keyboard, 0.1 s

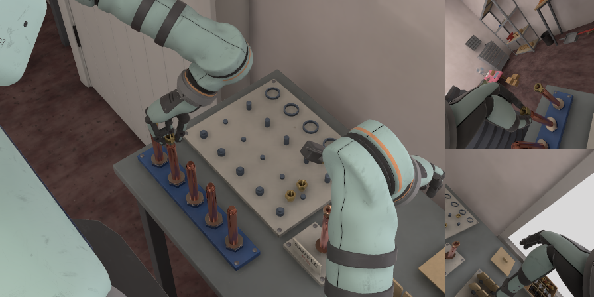R 190 730 488, 0 100 0, 80 0 60, 81, tips 13 -10 103, 18 89 104, 3 90 105. L -126 877 733, 0 100 -1, 97 0 23, 5, tips 13 -26 105, 14 -51 106, 5 -37 53. Base. Camera 998, -3 78 63, 100 4 0

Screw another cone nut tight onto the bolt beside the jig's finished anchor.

L> a1 e12 x5
